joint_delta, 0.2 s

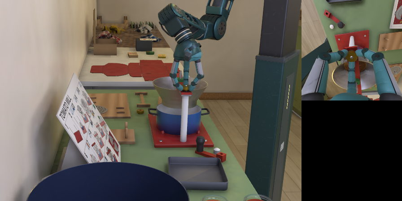R joints -81 20 91 43 -110 99, 74 403 975, -1 0 -100, 100 -3 -1, 23, tips 0 -19 152, 17 10 151, -17 10 152. Torso joints 820. Base. Camera -558 1666 1356, 50 -82 -30, -85 -53 2

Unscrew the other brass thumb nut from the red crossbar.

R499501500499502504477t500505498i493496497m507496497 B500500500
